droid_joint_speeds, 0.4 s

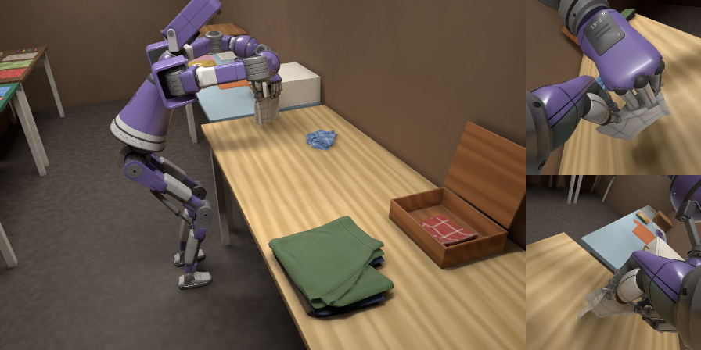R joints 130 27 -104 97 121 -49 -41, 464 46 158, 0 -1 -100, -16 99 -1, 0, tips 14 38 125, 22 50 125, 5 51 125, -13 49 122. L joints 128 39 -103 89 121 -51 -42, 543 61 156, 0 0 -100, -15 99 0, 0, tips 16 -40 126, 22 -54 126, 4 -50 126, -12 -47 121. Torso joints 380. Base. Camera -70 -1841 820, 24 84 -49, 95 -30 -5

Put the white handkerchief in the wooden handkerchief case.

[0.17, 0.00, 0.10, -0.19, 0.10, -0.14, 0.15, 1.00, 0.000, 0.000, 0.000, 0.000, 0.000, 0.000, 0.000, 0.000, 0.000, 0.000, 0.000, 0.000, 0.05, -0.32, 0.23, -0.60, 0.23, -0.51, -0.37, 1.00, 0.000, 0.000, 0.000, 0.000, 0.000, 0.000, 0.000, 0.000, 0.000, 0.000, 0.000, 0.000, -0.002, 0.000, 0.000, 0.000]
